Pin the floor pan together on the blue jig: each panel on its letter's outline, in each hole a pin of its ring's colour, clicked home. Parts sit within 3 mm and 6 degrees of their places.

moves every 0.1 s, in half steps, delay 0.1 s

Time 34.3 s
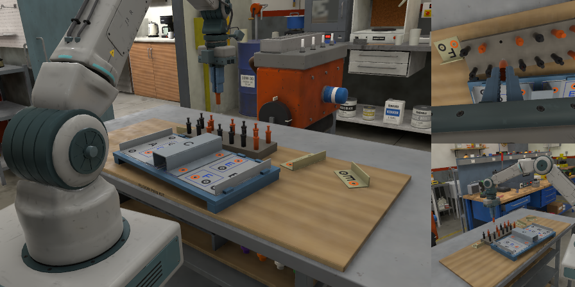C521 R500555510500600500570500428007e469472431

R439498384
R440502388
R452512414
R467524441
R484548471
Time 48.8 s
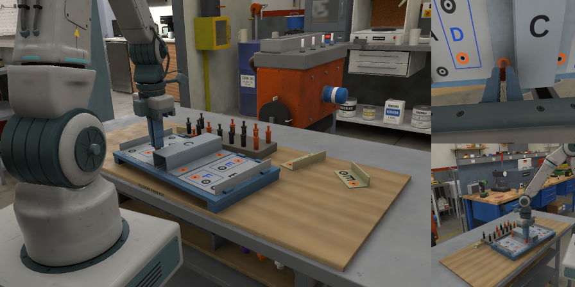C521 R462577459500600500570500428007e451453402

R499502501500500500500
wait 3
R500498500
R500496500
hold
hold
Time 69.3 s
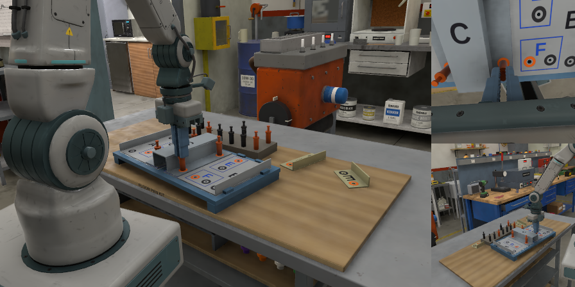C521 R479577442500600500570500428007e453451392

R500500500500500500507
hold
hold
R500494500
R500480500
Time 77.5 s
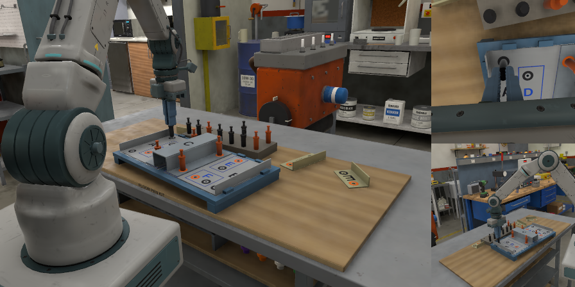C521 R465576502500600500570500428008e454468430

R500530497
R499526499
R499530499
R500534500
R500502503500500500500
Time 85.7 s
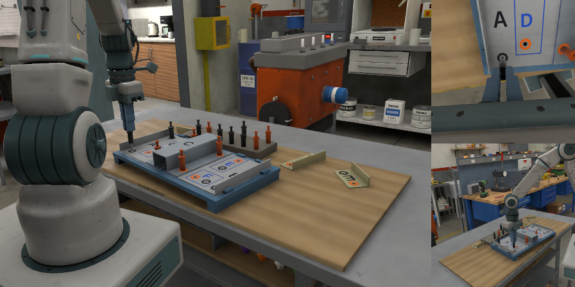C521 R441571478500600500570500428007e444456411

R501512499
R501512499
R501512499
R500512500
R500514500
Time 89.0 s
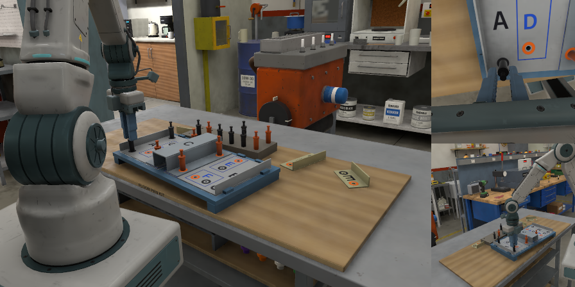C521 R441577478500600500570500428017e444458415

hold
R501494499
R501480499
R503462500
R509444503
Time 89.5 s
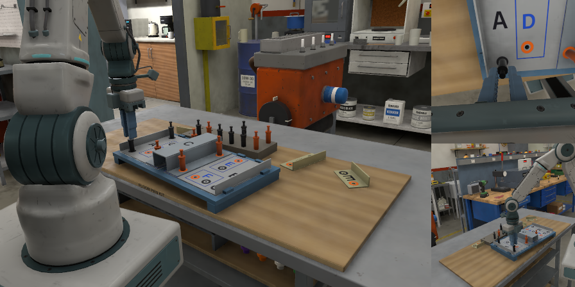C521 R441575478500600500570500428014e444457414

R526444508
R556464517
R587488527
R613500535
R626500539500498500505
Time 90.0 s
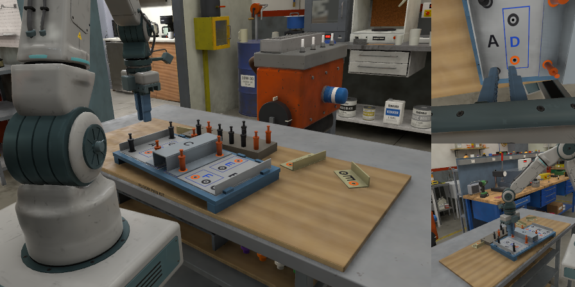C521 R454566482500600500570500428014e447456410

R630500540
R631500542500500500500
R630502540
R624504538
R604510533
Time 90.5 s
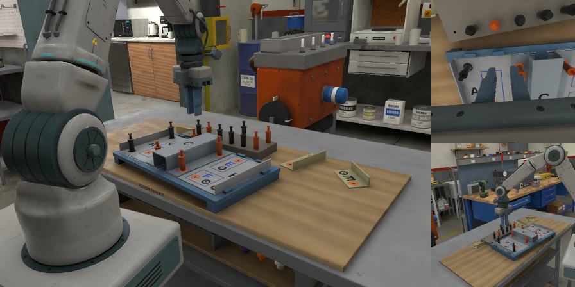C521 R487566492500600500570500429019e459462420

R576520525
R543532513
R519534507
R504520501
R500508500
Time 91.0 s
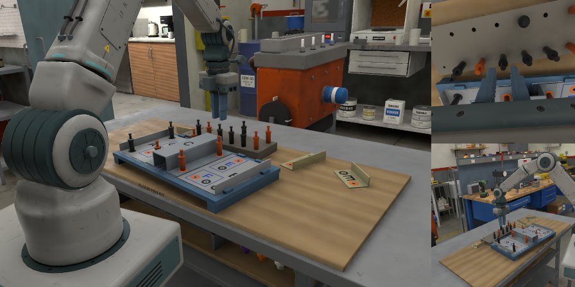C521 R501572497500600500570500429019e468470428

hold
hold
hold
R499506499
R499514499
R499528499
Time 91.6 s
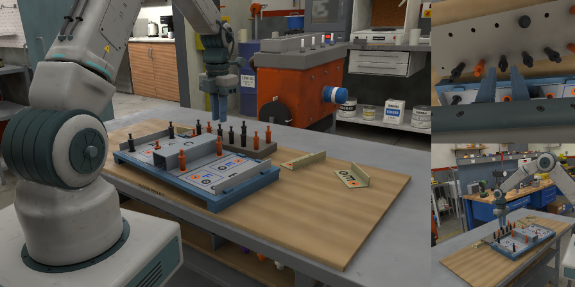C521 R501573496500600500570500429019e468470428

R500534500
R500528500
hold
R500502500
hold
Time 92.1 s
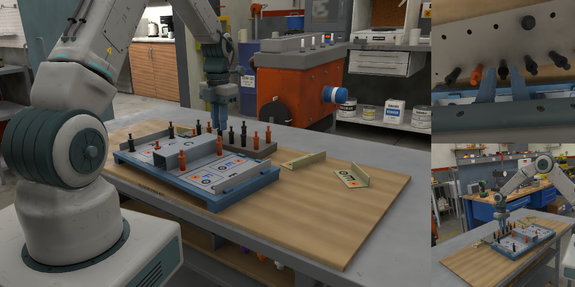C521 R501579497500600500570500429019e469472430

R500500500500500500480
hold
hold
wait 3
R500488500
R500470500
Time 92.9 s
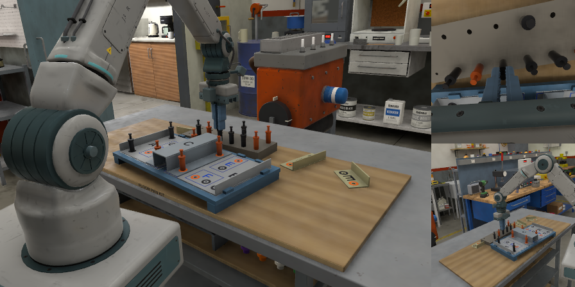C521 R501579496500600500570500429007e469472430

R500438500
R501414499
R501402499
R504410493
R512438473
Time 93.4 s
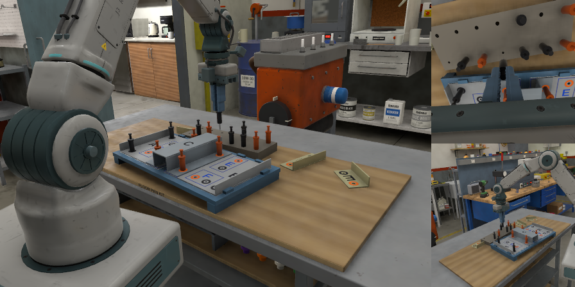C521 R501563496500600500570500429007e467467425

R523468444
R536488413
R545496388
R549500376
R552500373
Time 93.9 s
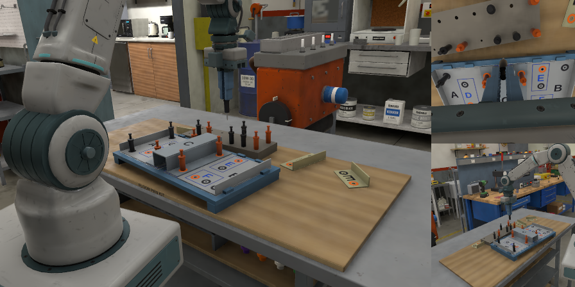C521 R508554480500600500570500429007e465459412

R550500374
R549500378
R541504396
R532512417
R518536451
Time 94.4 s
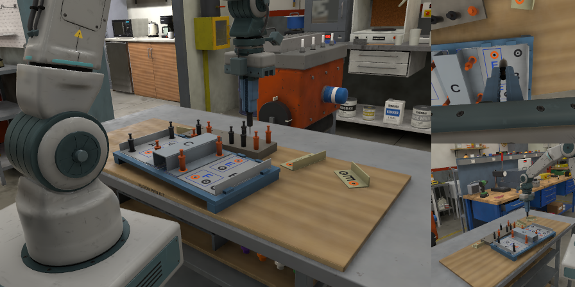C521 R520555449500600500570500429007e464454397

R511560477
R503570494
R501560499
R499536499
R500514500
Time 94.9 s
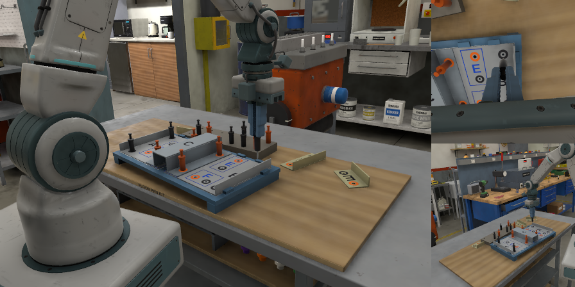C521 R522568442500600500570500429007e469455399

hold
R500500500
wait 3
R500502500
R499504501
R499508501
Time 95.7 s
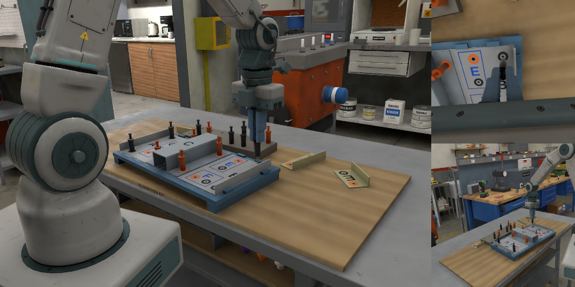C521 R522570442500600500570500429007e469456400

R500510500
R500512500
R500512500
R500512500
R500512500
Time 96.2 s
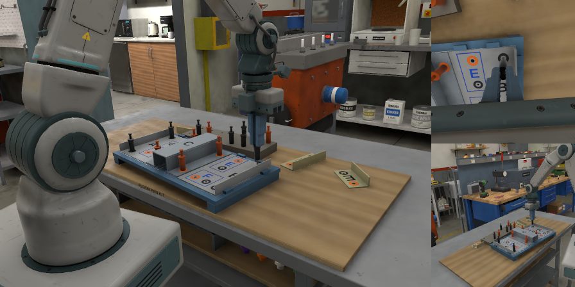C521 R522572443500600500570500429007e470457401

R500512500
R500514500
R500516500
R500516500
R500516500
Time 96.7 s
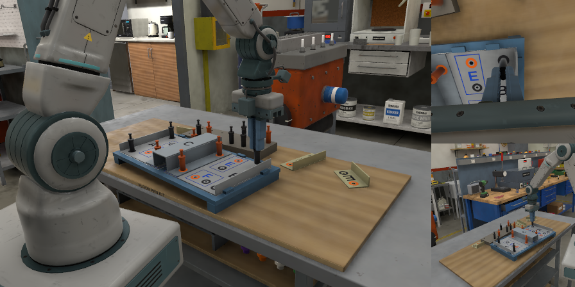C521 R522575443500600500570500429007e472457402

R499518499
R499522499
R499526499
R499528499
R499528499
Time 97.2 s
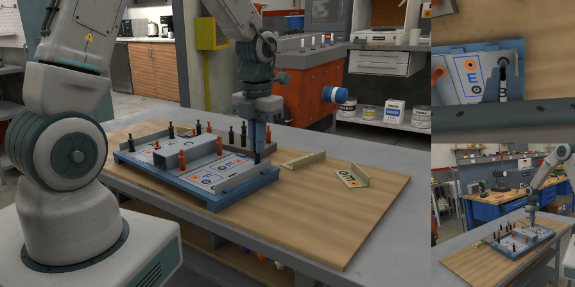C521 R522576443501600500570500429007e472458403

R499526499
R499530499
R499534499
R500502500
hold
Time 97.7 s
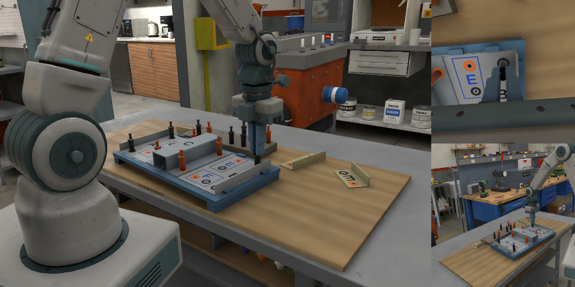C521 R522577443501600500570500429007e473458403

R501502501500500500500
hold
hold
hold
R499500499
R499498499
